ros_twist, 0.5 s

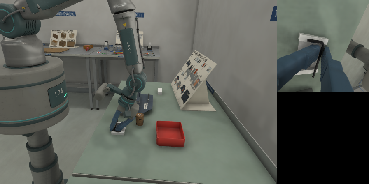R 420 -41 863, -41 -1 -91, -91 -4 41, 9. Base. Camera 615 -716 1324, -12 92 -38, 99 13 1

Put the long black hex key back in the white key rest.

twist: {linear: {x: 0.021, y: 0.004, z: 0.050}, angular: {x: -0.02, y: -0.04, z: -0.06}}
gripper: {position: 0.046}
cmd_vel: {linear: {x: 0.000, y: 0.000}, angular: {z: 0.000}}
